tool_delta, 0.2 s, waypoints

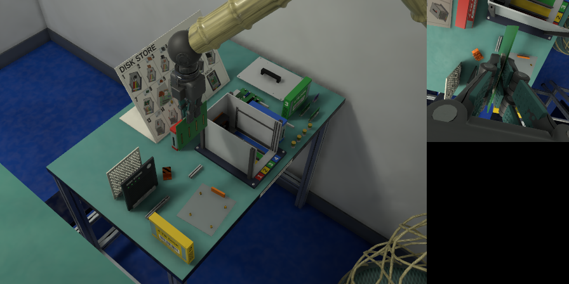R -62 904 855, 2 100 0, 77 -1 -64, 6. Base. Camera 1187, 0 77 64, 100 0 0

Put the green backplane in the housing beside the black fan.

R550499484500501500494
